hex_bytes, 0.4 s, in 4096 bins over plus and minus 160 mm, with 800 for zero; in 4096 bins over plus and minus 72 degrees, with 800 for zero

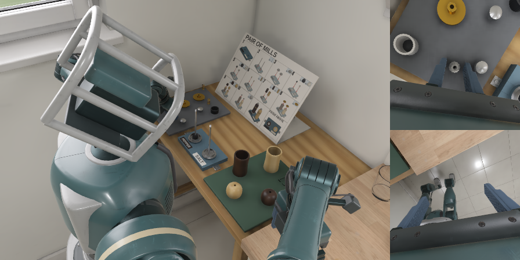R 204 653 394, 0 100 0, 32 0 -95, 110. L -81 942 1174, 27 91 32, 75 0 -66, 34. Base. Camera 977, 1 66 75, 100 -2 0

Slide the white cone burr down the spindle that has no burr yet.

8008008008008008000007F88018137FB803804B1E800800800
